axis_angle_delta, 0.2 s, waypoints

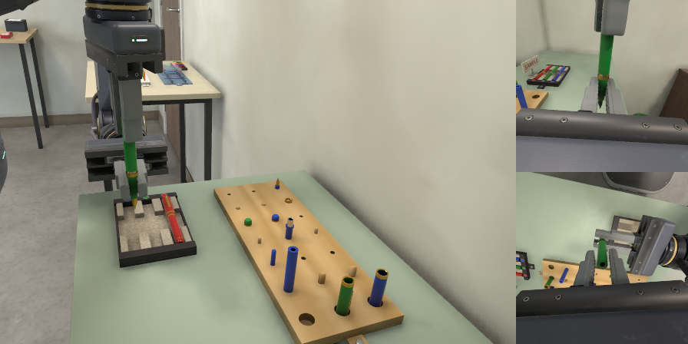R 370 -194 214, 0 0 -100, -26 96 0, 19. L 370 -197 136, 0 -100 0, -100 0 0, 10. Base. Camera 347 -657 374, 35 83 -43, 93 -36 6

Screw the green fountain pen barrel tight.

right position: 0.0 0.0 -0.1; rotation: 0.72 0.65 -0.24 0.1; gripper: 1.4
left position: 0.0 0.0 0.0; gripper: 0.0
base: 0.0 0.0 0.0
